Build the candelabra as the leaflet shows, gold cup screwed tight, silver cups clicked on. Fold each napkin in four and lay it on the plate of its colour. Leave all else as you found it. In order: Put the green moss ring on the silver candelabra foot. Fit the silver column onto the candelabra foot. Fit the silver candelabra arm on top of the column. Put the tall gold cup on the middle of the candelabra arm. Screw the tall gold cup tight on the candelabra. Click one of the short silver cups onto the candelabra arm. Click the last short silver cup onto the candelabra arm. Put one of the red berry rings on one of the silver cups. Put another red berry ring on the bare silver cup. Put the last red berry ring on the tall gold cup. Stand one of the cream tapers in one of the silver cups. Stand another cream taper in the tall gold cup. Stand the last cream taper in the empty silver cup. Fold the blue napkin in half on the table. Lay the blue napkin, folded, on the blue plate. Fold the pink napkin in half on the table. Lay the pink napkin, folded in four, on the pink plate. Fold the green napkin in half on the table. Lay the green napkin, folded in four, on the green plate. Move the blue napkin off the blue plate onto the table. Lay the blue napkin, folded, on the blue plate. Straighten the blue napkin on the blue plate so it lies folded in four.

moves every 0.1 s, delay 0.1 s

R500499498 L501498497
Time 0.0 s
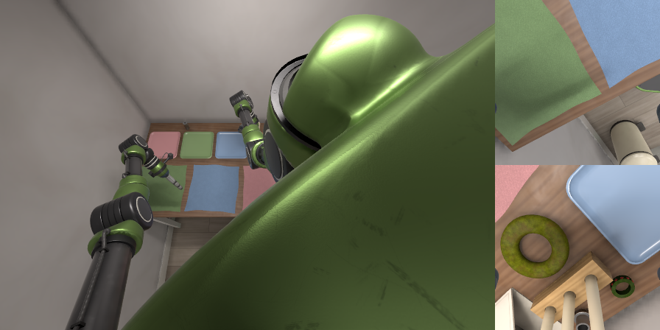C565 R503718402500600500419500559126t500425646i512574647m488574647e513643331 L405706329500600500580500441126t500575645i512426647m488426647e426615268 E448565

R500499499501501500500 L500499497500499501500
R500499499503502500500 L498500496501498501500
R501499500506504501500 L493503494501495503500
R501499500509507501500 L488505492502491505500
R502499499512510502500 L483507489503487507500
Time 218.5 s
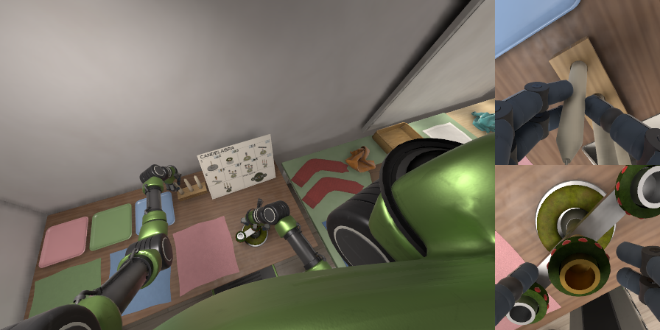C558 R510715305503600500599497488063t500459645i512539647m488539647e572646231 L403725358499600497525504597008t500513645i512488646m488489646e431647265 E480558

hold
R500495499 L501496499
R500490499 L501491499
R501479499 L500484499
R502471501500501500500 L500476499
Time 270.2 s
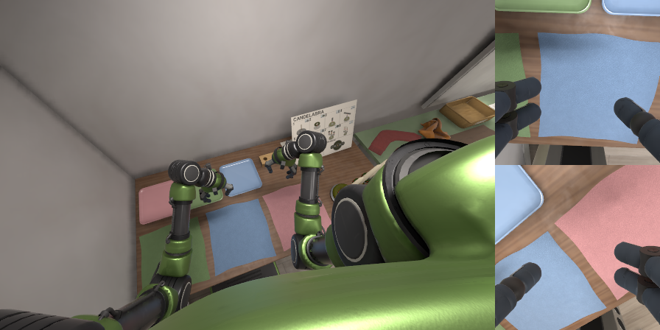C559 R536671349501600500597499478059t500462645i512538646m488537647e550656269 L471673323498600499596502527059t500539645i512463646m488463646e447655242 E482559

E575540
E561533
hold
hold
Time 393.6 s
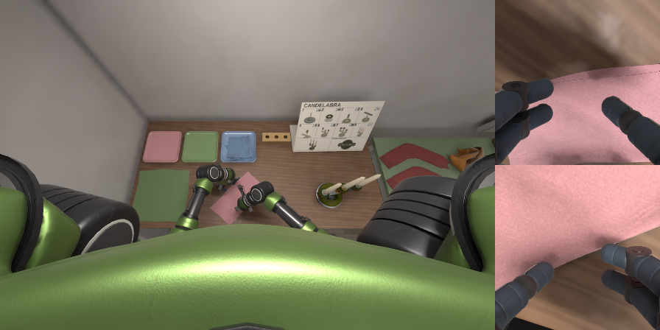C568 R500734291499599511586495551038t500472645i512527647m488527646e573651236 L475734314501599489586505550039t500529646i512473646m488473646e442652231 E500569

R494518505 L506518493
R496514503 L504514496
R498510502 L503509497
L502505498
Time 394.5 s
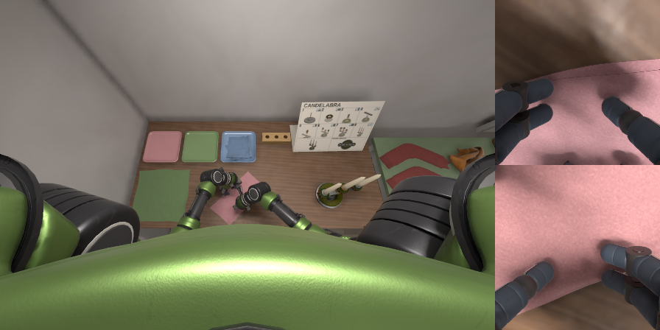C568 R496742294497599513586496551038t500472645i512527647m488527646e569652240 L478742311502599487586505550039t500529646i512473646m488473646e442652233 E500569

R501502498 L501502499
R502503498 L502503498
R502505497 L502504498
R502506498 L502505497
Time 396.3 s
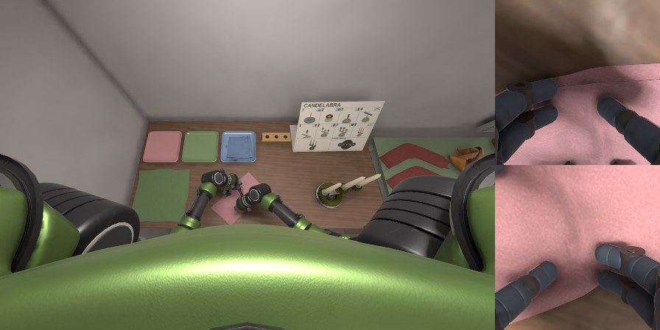C568 R497745293497599513586496551031t500475645i512522647m488523646e569652240 L479745311503599487586504550031t500525645i512476646m488477646e442652234 E500569

Rt500504500i500495500m500496500 Lt500496500i500504500m500504500
Rt500504500i500495500m500496500 Li500504500m500505500
Rt500504500i500495500m500496500 Lt500497500i500504500
Rt500504500i500495500m500496500 Lt500497500i500504500m500505500
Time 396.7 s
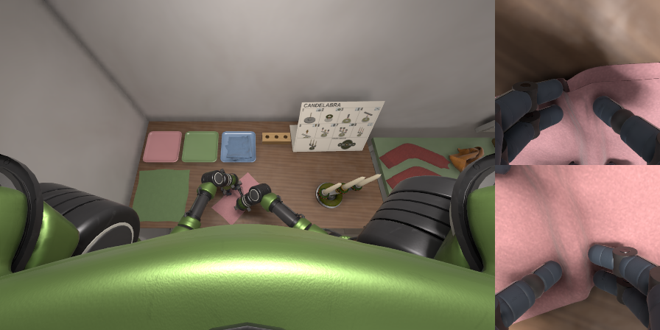C568 R497745293497599513586496551022t500479645i512516647m488519646e569652240 L479745311503599487586504550023t500521645i512480646m488482646e442652234 E500569

Rt500504500i500495500m500496500 Li500504500m500505500
Rt500504500i500495500m500496500 Lt500497501i500504500
Rt500504501i500495500m500496501 Lt500497501i500504501m500505500
Rt500504501i500495500 Lt500497501i500504501m500505500
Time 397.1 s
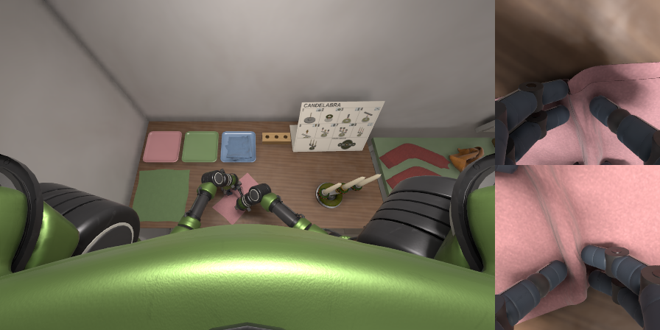C568 R497745293497599513586496551013t500483645i512511647m488515646e569652240 L479745311503599487586504550015t500518645i512484646m488487646e442652234 E500569

Rt500505500i500495500m500496501 Lt500496500i500504500m500505500
R500502499t500506500i500495500m500495500 Lt500495500i500505500m500505500
Rt500506500i500494500m500495500 Lt500495500i500505500m500505500
Rt500506499i500493499m500495500 Lt500495500i500505500m500505500
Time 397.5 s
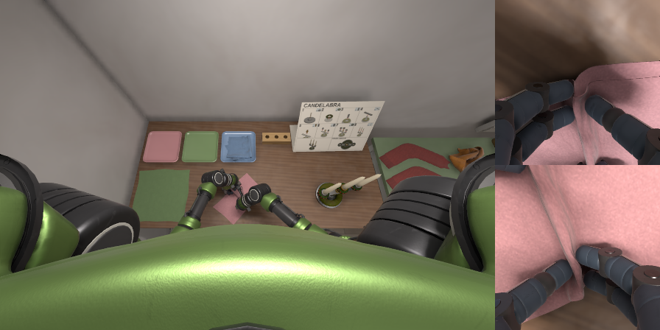C568 R497745293497599513586496551004t500488646i512507648m488511647e569652240 L479745311503599487586504550006t500514645i512489646m488492647e442652234 E500569

Rm500495500 Lt500495500i500505500m500505500
Rt500501499m500495500 Lt500495500i500505500m500506500
Rt500508497i500492497m500495498 Lt500499500i500505500
Rt500521489i500483491m500486493 Li500506500
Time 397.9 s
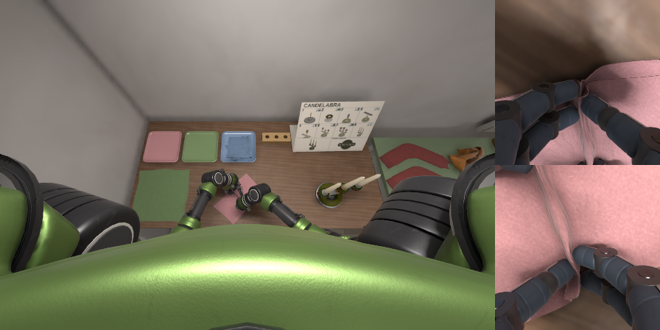C568 R497745293497599513586496551000t500489646i512505648m488508647e569652240 L479745311503599487586504550000t500511646i512492647m488496648e442652234 E500569

Rt500532481i500475485m500478488 Lt500497499i500502499m500504498
Rt500534478i500473483m500477487 L500503499t500484493i500510495m500512494
Lt500473485i500519489m500521488
Rt500531479 Lt500466478i500525485m500527483
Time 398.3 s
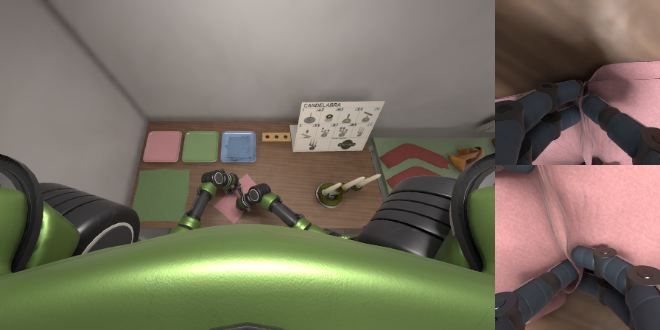C568 R497745293497599513586496551000t500492645i512504647m488504645e569652241 L479745311503599487586504550000t500511646i512494647m488497647e442652234 E500569

hold
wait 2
R501500499 L499501499
R502498499 L499499499
R502495499 L499495499
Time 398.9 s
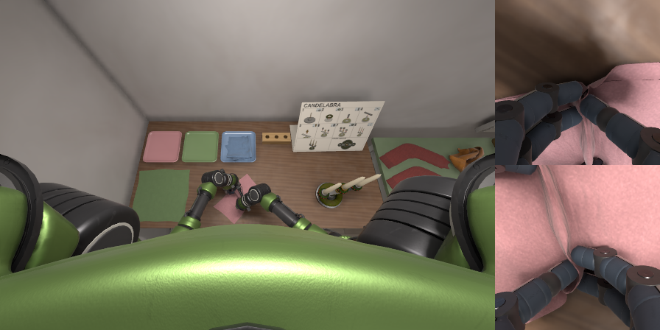C568 R497745293497599513586496551000t500492645i512504647m488504645e569652240 L479745310503599487586504550000t500510645i512495646m488498647e442652234 E500569

R501491499 L500491499
R500487499 L500487500
R500484499 L500485500i500523487
R500483499t500530480 L500483500
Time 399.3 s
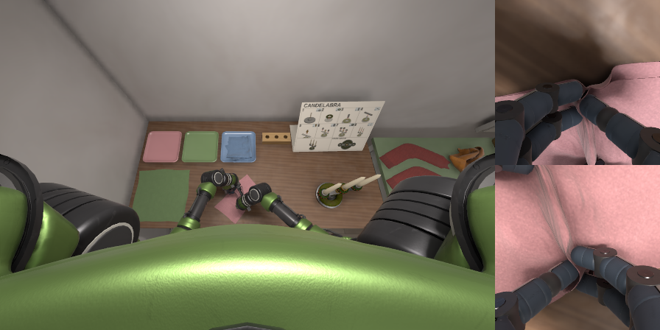C568 R497742293497599513586496551000t500492645i512504647m488504644e570652239 L479742310503599487586504550000t500510645i512496645m488498647e441652232 E500569

R500483499 L500483500
R500485499 L500484499
R501486499 L500486500
R501489499 L500489500
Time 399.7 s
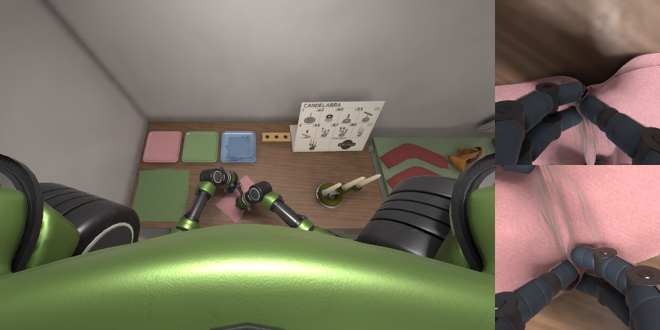C568 R497737293497599513586496551000t500492645i512504647m488504644e571651238 L479737310502599487586504550000t500510645i512496645m488498647e441651231 E500569

R500492500 L500493500
L500496500
hold
R500499499
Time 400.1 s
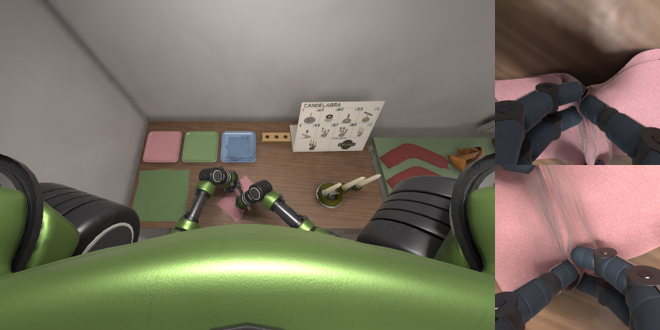C568 R497734293497599513586496551000t500492645i512504647m488504644e572651237 L479734310502599487586504550000t500510645i512496645m488498647e441651230 E500569

hold
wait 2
R500497499500500501500 L499496500
R500493500 L499492500501500499500
R500485501499500502500 L499485500501499498500
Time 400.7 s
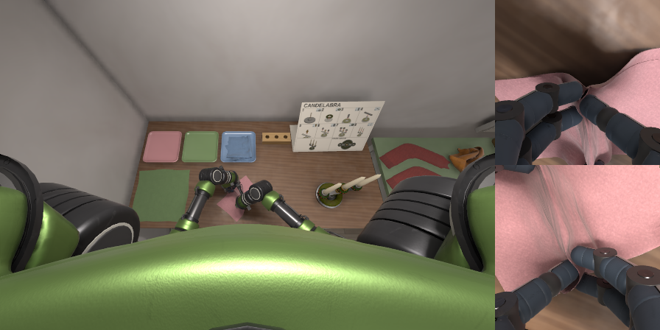C568 R497734293497599513586496551000t500492645i512504647m488504644e572651237 L479734310502599487586504550000t500510645i512496645m488498647e441651230 E500569

R500478501498499502500 L499477501502499497500
R499470501498499502500 L498470502
R499465502499499502500 L498465502502499498500
R498463503499499502500 L497463504502499498500
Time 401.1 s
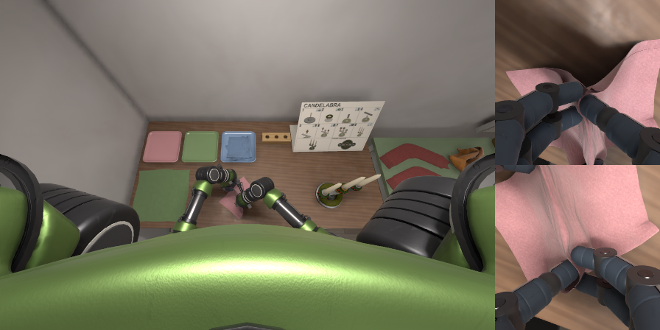C568 R497726294494599511586499551000t500492645i512504647m488504644e573651236 L479726311505599489586501551000t500510645i512496645m488498647e441651227 E500569

R497462506499499502500 L496462505502499498500
R495464510500498502500 L493464509502498499500
R492466515502497502500 L490466513503497500500
R490470520503496501500 L487470518504496501500
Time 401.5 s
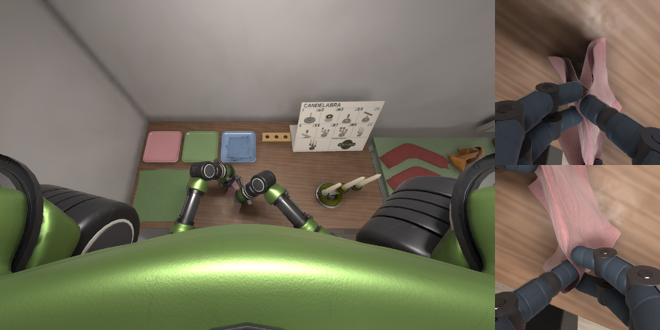C568 R495714296492599511585501553000t500492645i512504647m488504644e572651235 L477714313507599492585498552000t500510645i512496645m488498647e441650225 E500569

R488474524504495501500 L484474522504495501500
R486477527505495501500 L483477524505495501500
R486480529505494501500 L482480525505494501500
R485483530506494501500 L481483526506494502500
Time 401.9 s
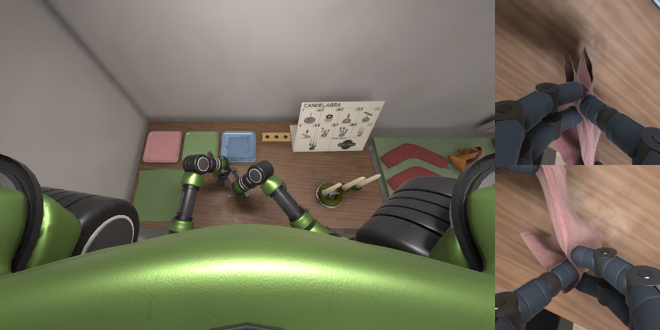C568 R491706304489598515582500557000t500492645i512504647m488504644e568652239 L472706320507600497582496557000t500510645i512496645m488498647e443650226 E500569

R484487532506493501500 L480487527506493502500
R484492533506493500500 L479491528506493501500
R484495534506493500500 L479495529506493501500
R484497533506493500500 L479497529506493501500
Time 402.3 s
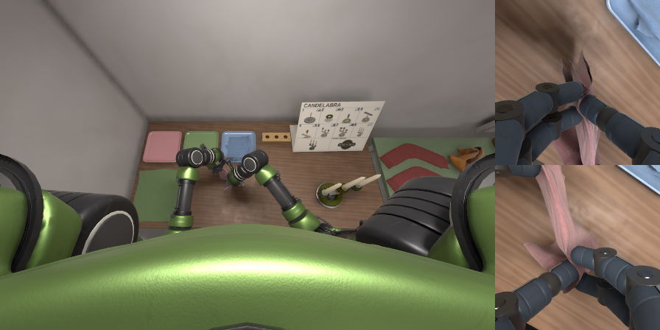C568 R486702315487597520578497563000t500492645i512503647m488504644e561653247 L466702329505600504578493562000t500510645i512496645m488498647e445651229 E500569

R483498533506493501500 L479498529506493501500
R483498533506493501500 L479498529506492501500
R483498533506493501500 L479499528506493501500
R483498533506493500500 L480499528506493501500
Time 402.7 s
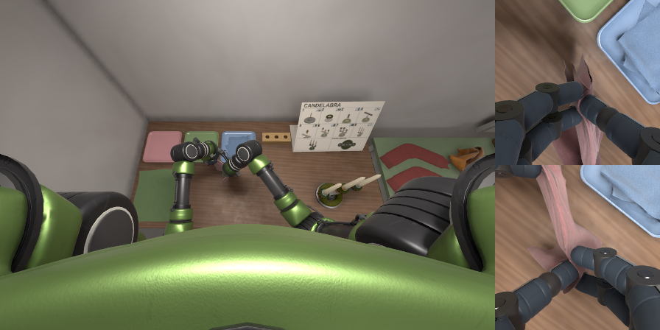C568 R480701325485596525573494568000t500492645i512503647m488504644e555654255 L459701337504599509573490567000t500510645i512496645m488498647e447652234 E500569

R484498533507493500500 L480499528507493500500
R484498533507493500500 L480498528507493500500
R484498534507493500500 L479498528507492500500
R483499533506493500500 L479498528506492500500
